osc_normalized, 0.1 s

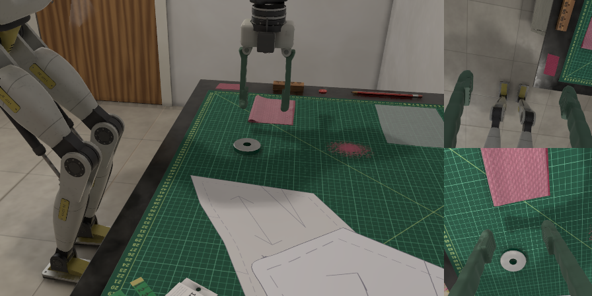R 674 -328 72, 0 0 -100, 100 -1 0, 69. L 590 44 252, 0 0 -100, 0 -100 0, 124. Camera 723 -1155 423, -14 86 -49, 99 16 0

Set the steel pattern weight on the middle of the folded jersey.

[-0.032, -0.116, -0.015, 0.000, 0.000, 0.000, -0.26, 0.000, 0.000, 0.000, 0.000, 0.000, 0.000, -1.00]
